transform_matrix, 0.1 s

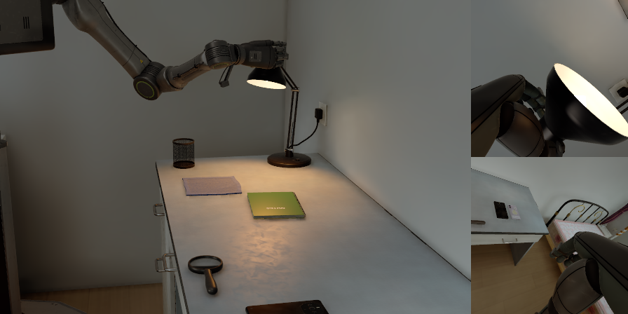R 689 -496 389, 0 0 -100, 100 0 0, 114, tips 18 -13 147, 25 124 148, 5 125 149, -15 125 145, -33 123 122. L 631 675 418, -29 96 -1, -96 -29 6, 48, tips 18 -23 148, 25 -88 149, 5 -89 149, -15 -85 145, -32 -103 131. Camera 1740 -1142 655, -55 79 -27, 82 57 0
right matrix: -0.001 1.000 -0.003 0.689 1.000 0.001 0.000 -0.496 0.000 -0.003 -1.000 0.389; gripper: 0.114; thumb: 0.018 -0.013 0.147; index: 0.025 0.124 0.148; middle: 0.005 0.125 0.149; ring: -0.015 0.125 0.145; little: -0.033 0.123 0.122
left matrix: -0.050 -0.955 -0.292 0.631 -0.030 -0.291 0.956 0.675 -0.998 0.056 -0.014 0.418; gripper: 0.048; thumb: 0.018 -0.023 0.148; index: 0.025 -0.088 0.149; middle: 0.005 -0.089 0.149; ring: -0.015 -0.085 0.145; little: -0.032 -0.103 0.131

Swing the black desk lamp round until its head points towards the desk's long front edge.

right matrix: 0.000 1.000 -0.001 0.688 1.000 0.000 -0.001 -0.496 -0.001 -0.001 -1.000 0.389
left matrix: -0.043 -0.951 -0.306 0.633 -0.025 -0.305 0.952 0.679 -0.999 0.049 -0.010 0.418; gripper: 0.033; thumb: 0.020 -0.058 0.138; index: 0.024 -0.069 0.145; middle: 0.005 -0.079 0.147; ring: -0.015 -0.081 0.144; little: -0.033 -0.106 0.130
